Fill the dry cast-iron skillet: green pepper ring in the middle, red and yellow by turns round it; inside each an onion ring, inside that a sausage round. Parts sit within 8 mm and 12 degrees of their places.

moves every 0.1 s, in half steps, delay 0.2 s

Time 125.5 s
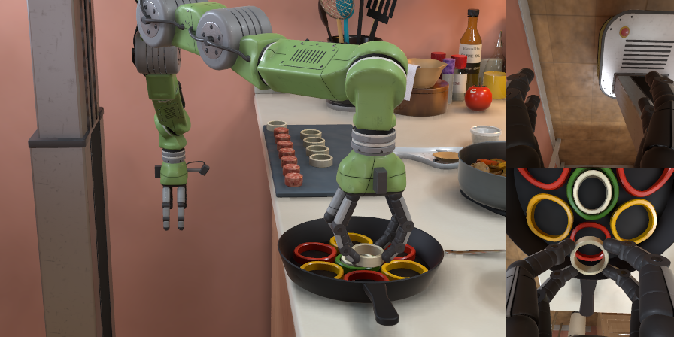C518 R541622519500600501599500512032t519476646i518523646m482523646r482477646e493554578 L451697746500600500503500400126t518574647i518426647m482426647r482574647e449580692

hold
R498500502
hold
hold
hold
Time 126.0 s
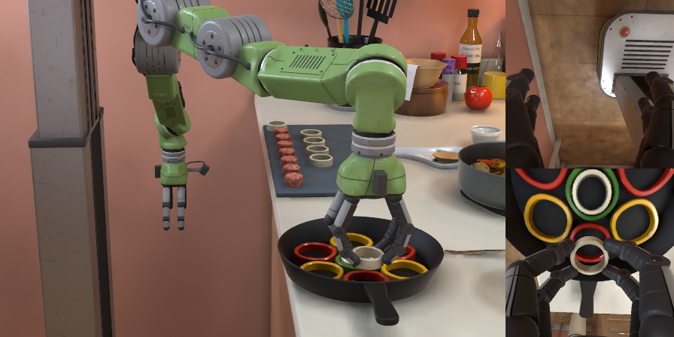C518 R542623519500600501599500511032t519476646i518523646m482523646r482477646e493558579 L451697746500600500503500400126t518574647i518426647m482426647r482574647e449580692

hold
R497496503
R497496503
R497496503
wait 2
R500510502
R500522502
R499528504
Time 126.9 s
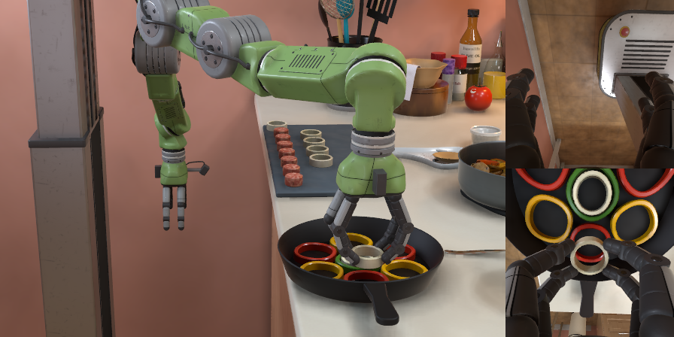C518 R541622520500600501599500511032t519476646i518523646m482523646r482477646e492558579 L451697746500600500503500400126t518574647i518426647m482426647r482574647e449580692

R498524502498500498500
R498518502
R497512503
R500506502
Rt500503499i500496499m500495499r500506498
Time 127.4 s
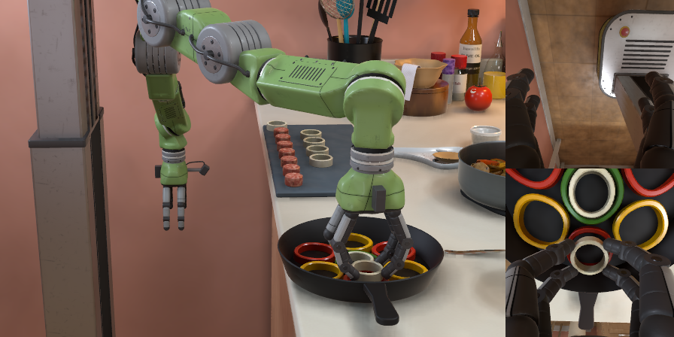C518 R542629520500600500599500511032t519476646i518523646m482523646r482477646e492561579 L451697746500600500503500400126t518574647i518426647m482426647r482574647e449580692

R498500502t500501500i500499500m500498500r500502500
Rt500499500i500501500m500501500r500499500
Rt500498500i500501500m500501500r500498500
Rt500498500i500502500m500502500r500498500
Rt500498500i500502500m500502500r500498500
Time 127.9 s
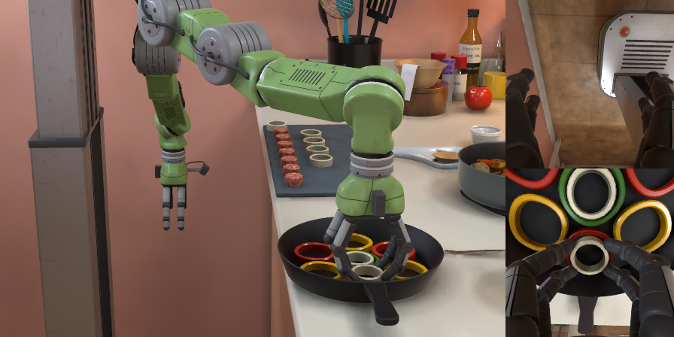C518 R542630520501600500599499511034t519475646i518525646m482525646r482476646e492561579 L451697746500600500503500400126t518574647i518426647m482426647r482574647e449580692

Rt500497500i500503500m500503500r500497500
Rt500499500
Rt500498500i500503500m500503500r500496500
hold
Rt500498501i500502500m500502500
hold
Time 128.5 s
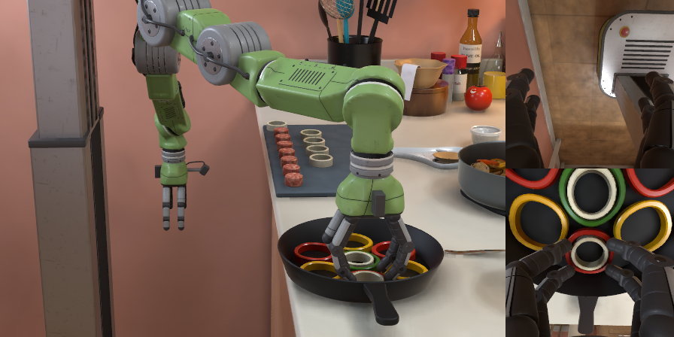C518 R542630520501600500599499511041t519471646i518529646m482529646r482471646e492561579 L451697746500600500503500400126t518574647i518426647m482426647r482574647e449580692

hold
R497476503
R498456508t500499500i500502500m500502500r500499500
R504444536500498500500
R509450570
R512464599500496500500
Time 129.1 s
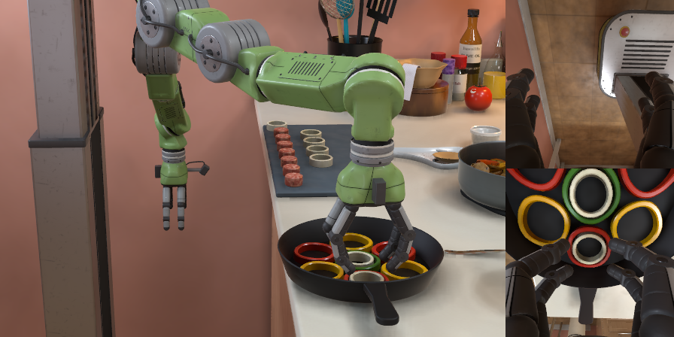C518 R542625520501600500599499511045t519469647i518531646m482531646r482469646e492560580 L451697746500600500503500400126t518574647i518426647m482426647r482574647e449580692

R513482614500494500500
R512496620502494500500
R512500618502496500500
R510500619502496502500e480520563 Le500498500
R508500619502494502500
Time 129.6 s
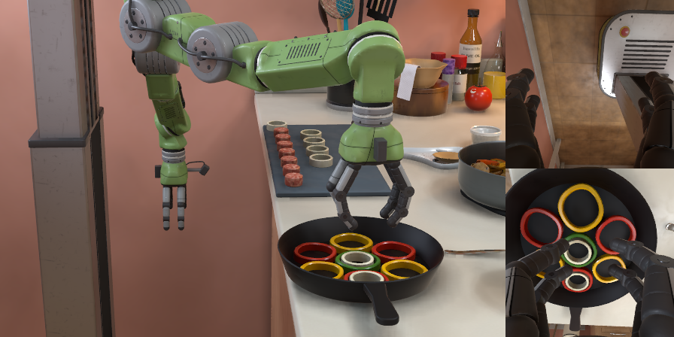C518 R545618543501600499599499515047t519469647i518532646m482532646r482469646e488564595 L451697747500600500503500400126t518574647i518426647m482426647r482574647e449580692

R507500621502494500500
R506500620502494500500
R503500622502494500500
R502500619502494500500
R499500621502494500500
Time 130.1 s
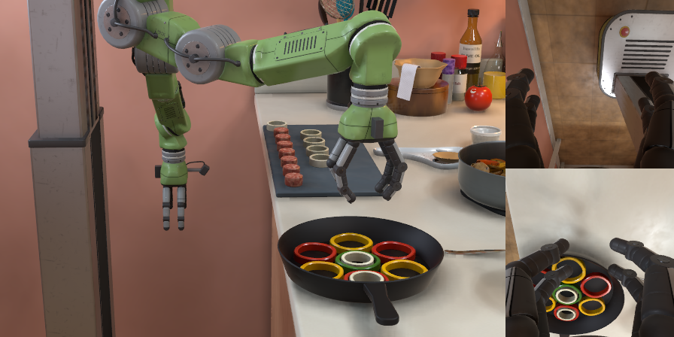C518 R548618576500600499598500520047t519469647i518532646m482532646r482469646e481567611 L451697746500600500503500400126t518574647i518426647m482426647r482574647e449580692

R497500620
R493502620504496501500
R491502619504494501500
R489500621502494500500
R487500620502494500500
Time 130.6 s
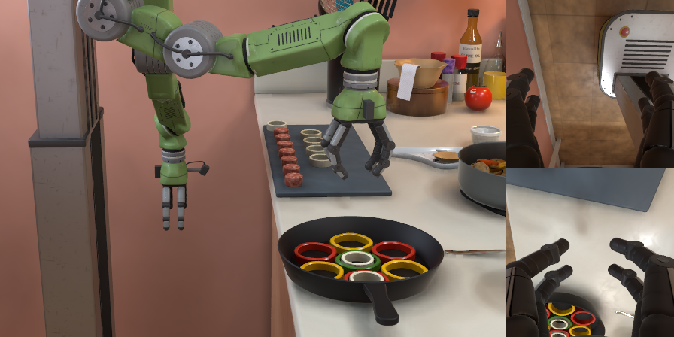C518 R548618606500600499597500525047t519469647i518532646m482532646r482469646e474567622 L451697746500600500503500400126t518574647i518426647m482426647r482574647e449580692

R483500619502494500500
R479500618502494500500
R473500617502494500500
R470502614
R467506607502496500500
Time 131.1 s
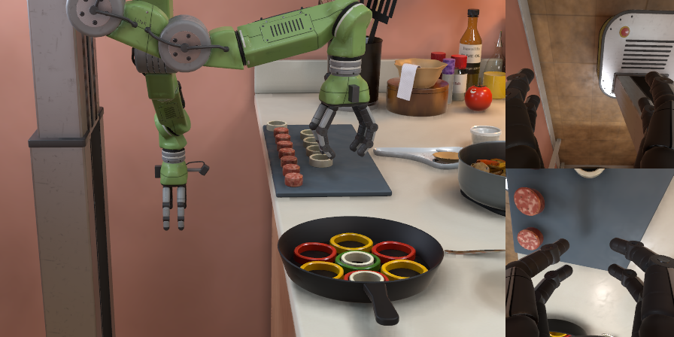C518 R544618637500600499595500530047t519469647i518532646m482532646r482469646e469565628 L451697747500600500503500400126t518574647i518426647m482426647r482574647e449580692

R467512599502494500500
R473522572
R482528545502496500500
R491524521
R497514505
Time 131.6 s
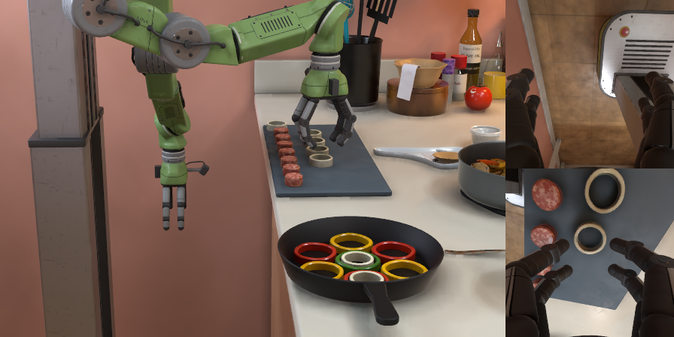C518 R537622660500600499594501533047t519469647i518532646m482532646r482469646e466565632 L451697747500600500503500400126t518574647i518426647m482426647r482574647e449580692

R498506500
R498502500
hold
hold
R500500500
hold
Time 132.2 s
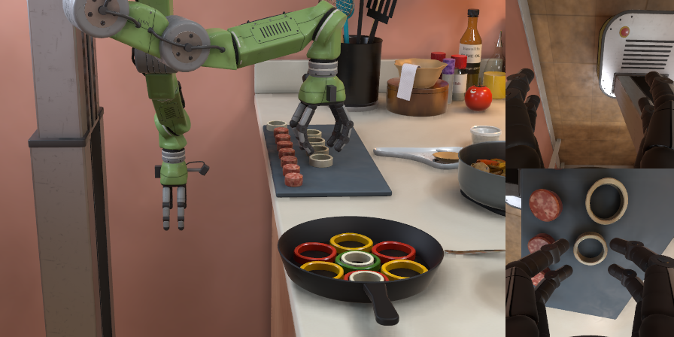C518 R536624662500600500594500534047t519469647i518532646m482532646r482469646e466566632 L451697747500600500503500400126t518574647i518426647m482426647r482574647e449580692

R498502500
R498510500
R500518500
R500520500
R500518500
R500516500
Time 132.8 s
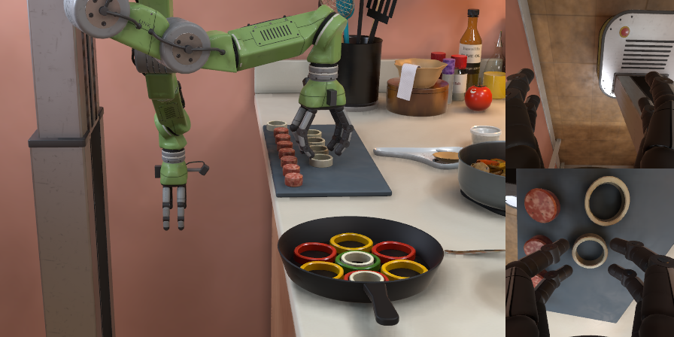C518 R537627662500600500594500534047t519469647i518532646m482532646r482469646e466567632 L451697747500600500503500400126t518574647i518426647m482426647r482574647e449580692

R498510500
R498506500
hold
hold
hold
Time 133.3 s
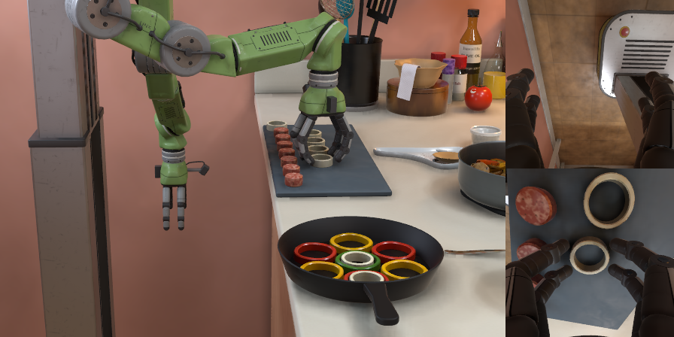C518 R537630662500600500594500534047t519469647i518532646m482532646r482469646e466568632 L451697747500600500503500400126t518574647i518426647m482426647r482574647e449580692

Rt500505500i500496500m500495500r500505500
hold
Rt500505500i500496500
Rt500505500i500496500m500496500r500505500
Rt500505500i500496500m500496500r500505500
Rt500505500i500496500m500496500r500505500
Rt500502499i500498499m500498499r500502499
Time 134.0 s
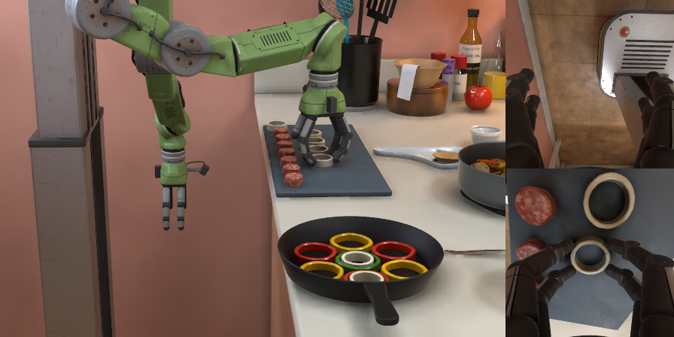C518 R537630662500600500594500534037t519475647i518527646m482527646r482474646e466568632 L451697747500600500503500400126t518574647i518426647m482426647r482574647e449580692

Rt500505498i500492498m500492498r500507498
Ri500491498m500491498r500508498
Rr500508498
Ri500493499m500493498
Ri500494499
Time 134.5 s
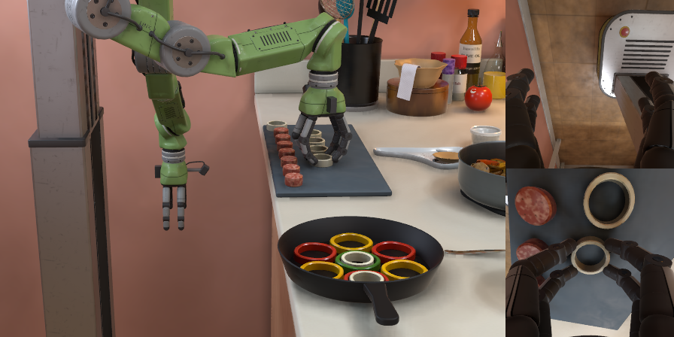C518 R537630662500600500594500534031t519478646i518525646m482524646r482477646e466568632 L451697747500600500503500400126t518574647i518426647m482426647r482574647e449580692

hold
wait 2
R500502498
hold
R498500500
hold
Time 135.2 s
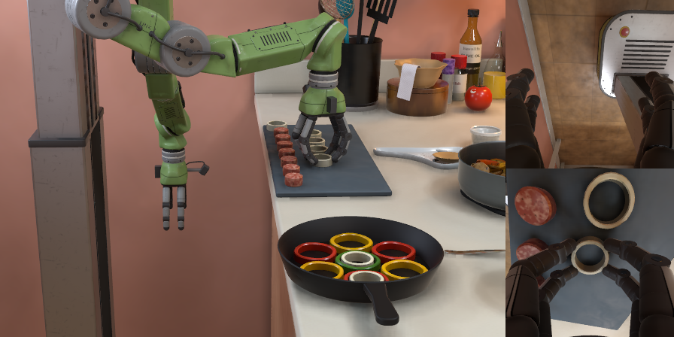C518 R537631661500600500594500534031t519478646i518524646m482523646r482477646e466568632 L451697747500600500503500400126t518574647i518426647m482426647r482574647e449580692

R498500500
R498496500
R498478500
R501458494
R509446469500498498500
R515448436500494500500
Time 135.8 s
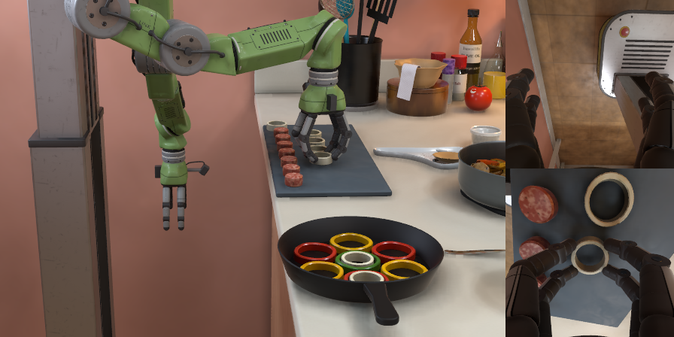C518 R537628661500600500594500534031t519478646i518524646m482523646r482477646e466568632 L451697747500600500503500400126t518574647i518426647m482426647r482574647e449580692

R521464408500488500500
R524484393500486500500
R526496385500484500500
R526500385498484500500
R524500384498482500500
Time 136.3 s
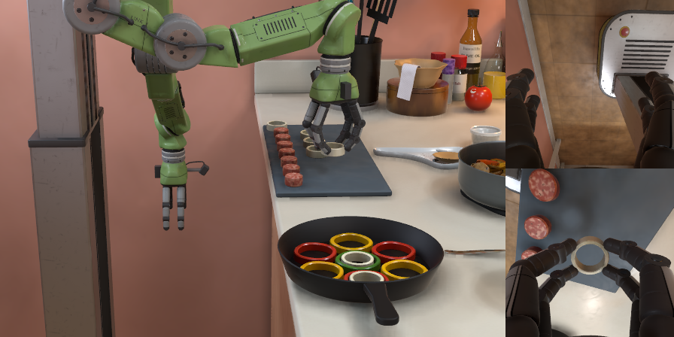C518 R542619641500600501591499542031t519478646i518524646m482523646r482477646e466565629 L451697747500600500503500400126t518574647i518426647m482426647r482574647e449580692

R524500384498482500500
R522498384498484500500
R520500384498484500500
R518500383498484500500
R518500383496484499500
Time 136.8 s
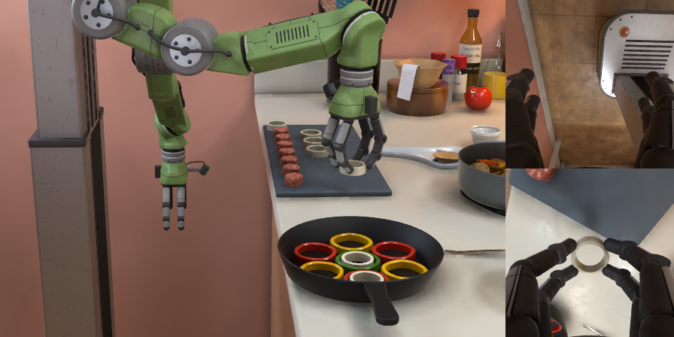C518 R548619611500600501583500555031t519478646i518524646m482523646r482477646e472566624 L451697747500600500503500400126t518574647i518426647m482426647r482574647e449580692

R518498383496484499500
R516498383498482500500
R514498382498482498500
R514498382498484498500
R512498384498484500500
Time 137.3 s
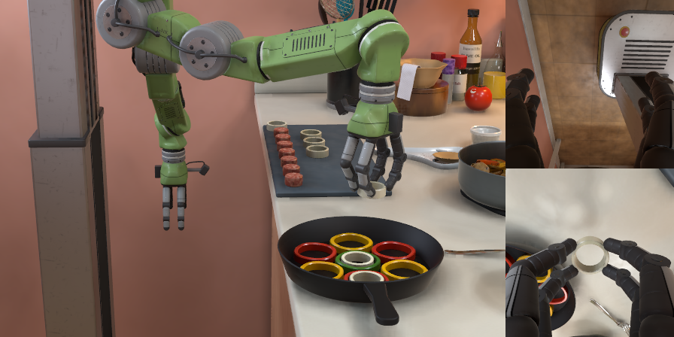C518 R552619581499600501574500567031t519478646i518524646m482523646r482477646e482566614 L451697746500600500503500400126t518574647i518426647m482426647r482574647e449580692

R512498384498484500500
R510498383496484499500
R510498383497484497500
R507498387498482498500
R505500397498484500500
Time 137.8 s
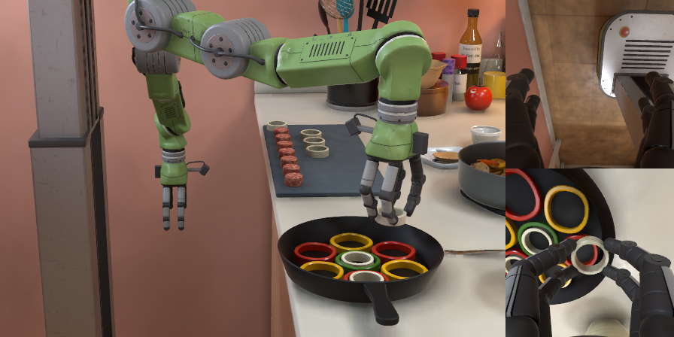C518 R555620550499600501564500577031t519478646i518524646m482523646r482477646e493562598 L451697746500600500503500400126t518574647i518426647m482426647r482574647e449580692

R504504421496486499500
R502508445496490499500
R502510474
R501506494
R499504504t499504499i501494498m501495499r501507498
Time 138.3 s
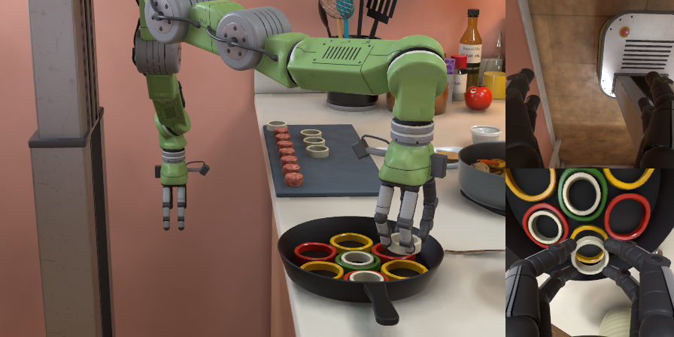C518 R557621529499600501554499584031t519478646i518524646m482523646r482477646e501555582 L451697746500600500503500400126t518574647i518426647m482426647r482574647e449580692

R499502504
Re500522500 Le496500499
hold
R498498502
hold
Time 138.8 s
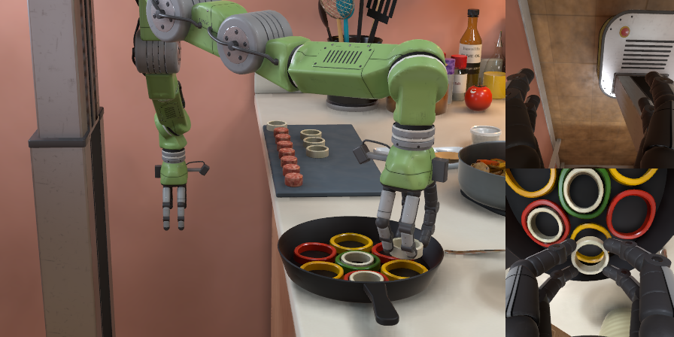C518 R557623528500600500554500584030t519478646i518524646m482524646r482477646e501557581 L451697747500600500503500400126t518574647i518426647m482426647r482574647e449580692

hold
hold
R497496505
hold
hold
hold
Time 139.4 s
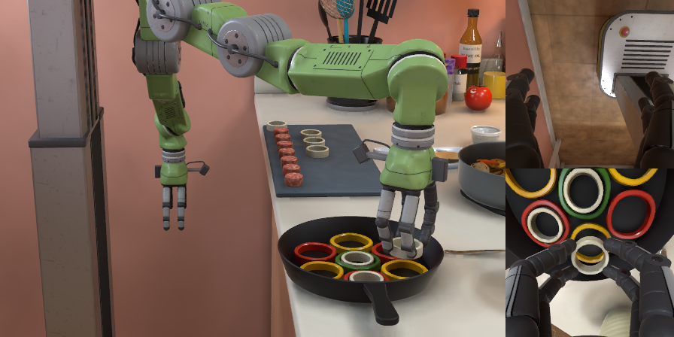C518 R557622529500600500554500584030t519478646i518524646m482524646r482477646e501558582 L451697746500600500503500400126t518574647i518426647m482426647r482574647e449580692

R497510503
R497522503
R497526503
R500522502
R498518502
R498512502
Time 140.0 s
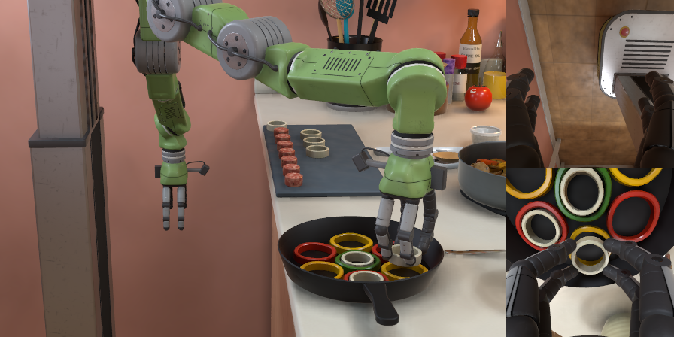C518 R557626529500600500554500584030t519478646i518524646m482524646r482477646e501559582 L451697746500600500503500400126t518574647i518426647m482426647r482574647e449580692

R498506502
Rt500503499i500496499m500496499r500505499
Rt500501500i500499500m500499500r500502500
Rt500499500i500501500m500501500r500499500
R498498502t500498500i500501500m500501500r500499500
Rt500498500i500502500m500502500r500498500
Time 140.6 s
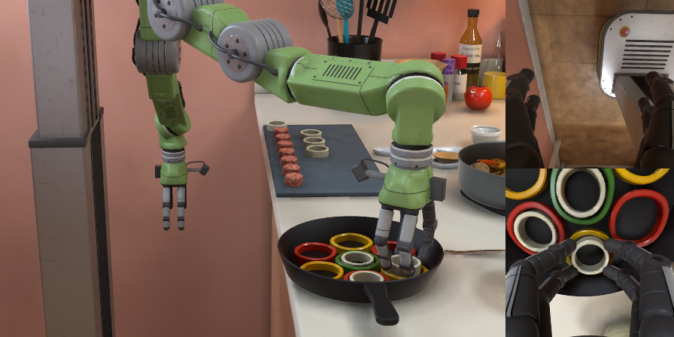C518 R557630529500600500554500584032t519477646i518525646m482524646r482477646e501560582 L451697746500600500503500400126t518574647i518426647m482426647r482574647e449580692

Rt500497500i500502500m500503500r500497500
Rt500495500i500505500m500505500r500495500
Rt500495500i500505500m500505500r500495500
Ri500503500m500503500
Rm500501500
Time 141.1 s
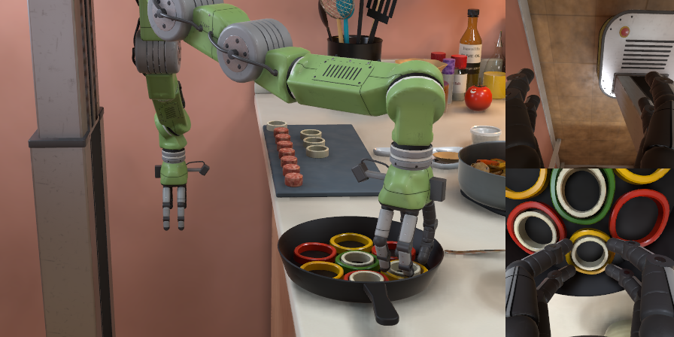C518 R557630529500600500554500584040t519472646i518529646m482529646r482472646e501560582 L451697746500600500503500400126t518574647i518426647m482426647r482574647e449580692

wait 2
R498478502
R498458508t500499500i500501500m500501500r500499500
R494446534500496498500
R491450568500494500500
R487464593500490500500
